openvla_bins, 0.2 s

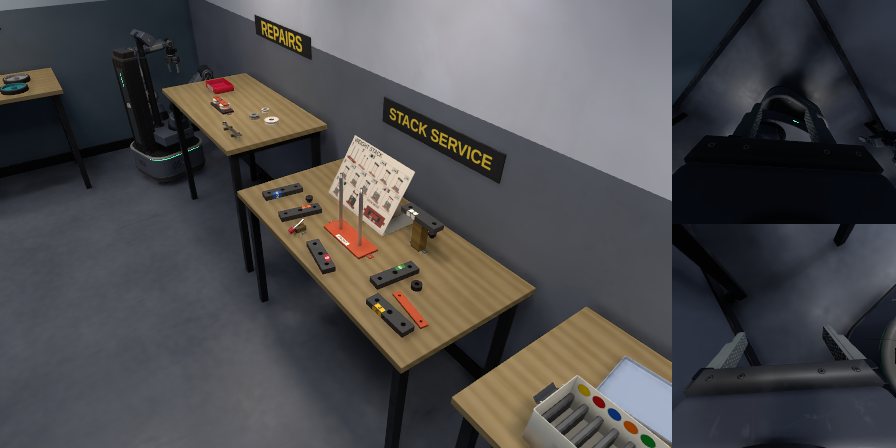R -889 -743 3731, 8 99 8, -99 9 -13, 110. L -1344 -1275 3856, 0 82 58, 98 12 -18, 62. Base. Camera 1897, 0 -81 -58

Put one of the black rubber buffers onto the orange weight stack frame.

145 161 133 115 116 117 255 128 128 128 128 128 128 143 128 128 128
